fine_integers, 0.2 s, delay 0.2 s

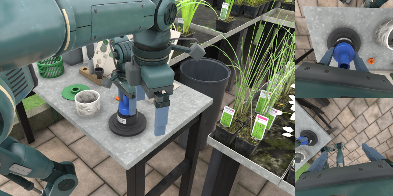R 397 -273 1077, 0 0 -100, 0 -100 0, 110. L 427 25 862, -1 0 -100, -26 97 0, 59. Base. Camera 249 -663 1409, 28 76 -58, 94 -33 2
39653,-27328,107684,-31413,1,1,11000,42698,2532,86212,4116,-31051,13,5921,0,0,0

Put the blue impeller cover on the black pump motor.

39653,-27326,107683,-31413,1,2,11000,42697,2522,86001,-5928,-30760,-41,5570,-8,5,0
